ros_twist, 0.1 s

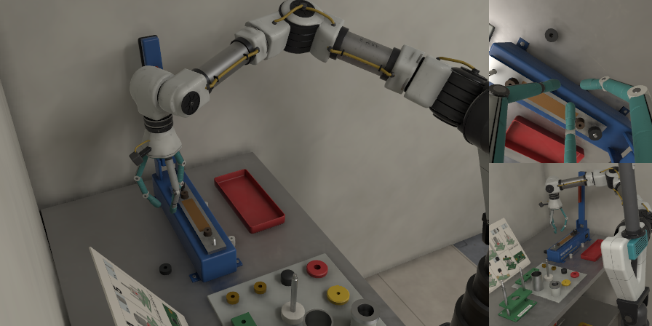R 669 -401 129, 0 0 -100, 8 -100 0, 34, tips 0 -24 200, 20 11 200, -20 11 200. Base. Camera 916 564 918, -34 -75 -57, -91 42 -1

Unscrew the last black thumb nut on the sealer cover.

twist: {linear: {x: -0.092, y: -0.155, z: -0.018}, angular: {x: 0.00, y: 0.00, z: -1.74}}
gripper: {position: 0.034}
thumb: {thumb_x: 0.000, thumb_y: 0.000, thumb_z: 0.000}
index: {index_x: 0.000, index_y: 0.000, index_z: 0.000}
middle: {middle_x: 0.000, middle_y: 0.000, middle_z: 0.000}
cmd_vel: {linear: {x: 0.000, y: 0.000}, angular: {z: 0.00}}
